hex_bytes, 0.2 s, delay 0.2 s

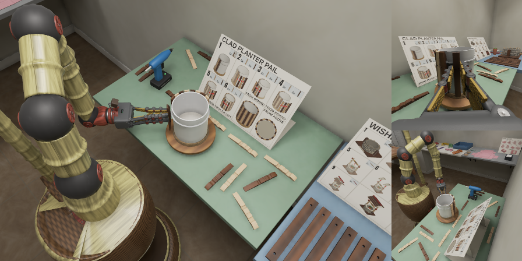R -122 850 638, 100 0 4, 4 0 -100, 18. Base. Camera 1001, 0 83 55, 100 0 0

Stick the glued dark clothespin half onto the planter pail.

7F9808811800800800E1D800800800
